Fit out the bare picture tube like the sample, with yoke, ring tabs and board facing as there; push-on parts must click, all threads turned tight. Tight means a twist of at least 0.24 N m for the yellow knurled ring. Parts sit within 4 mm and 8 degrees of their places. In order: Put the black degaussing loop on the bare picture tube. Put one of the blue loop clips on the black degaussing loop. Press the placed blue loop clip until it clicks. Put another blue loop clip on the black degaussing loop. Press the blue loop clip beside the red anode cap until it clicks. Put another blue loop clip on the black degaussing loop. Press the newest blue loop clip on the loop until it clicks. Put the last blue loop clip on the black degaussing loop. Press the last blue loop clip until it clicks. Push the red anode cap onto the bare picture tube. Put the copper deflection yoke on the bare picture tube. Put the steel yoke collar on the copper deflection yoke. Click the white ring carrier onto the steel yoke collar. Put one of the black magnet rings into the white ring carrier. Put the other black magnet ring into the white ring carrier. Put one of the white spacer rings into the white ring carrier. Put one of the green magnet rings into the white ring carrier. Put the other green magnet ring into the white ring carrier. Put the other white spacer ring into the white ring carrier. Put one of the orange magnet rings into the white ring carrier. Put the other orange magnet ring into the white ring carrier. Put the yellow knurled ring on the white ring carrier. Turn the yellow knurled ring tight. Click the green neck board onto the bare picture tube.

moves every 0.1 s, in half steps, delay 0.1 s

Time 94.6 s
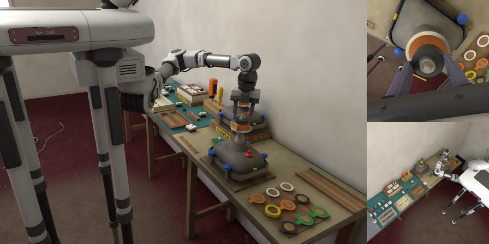C525 R562614494500600499595500470052e495565553

R500550500
R500546500
R500534500
R500524500500500500510
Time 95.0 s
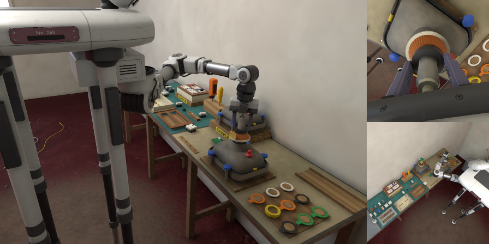C525 R562625494500600499595500470052e495571554

R500512500
hold
hold
hold
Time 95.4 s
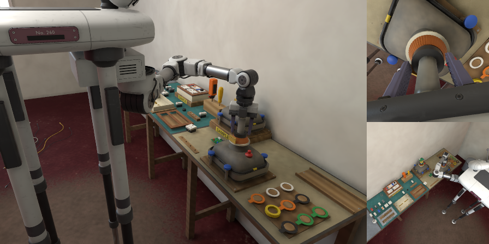C525 R562628494500600499595500470062e495572554

hold
R502484515500500500490
R505464535
R506452564
R510446590
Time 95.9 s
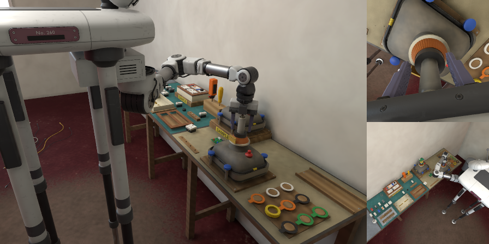C525 R563624497500600499595500470054e493571555

R513442607
R512440612
R511440615
R513442614503500501500e472464500
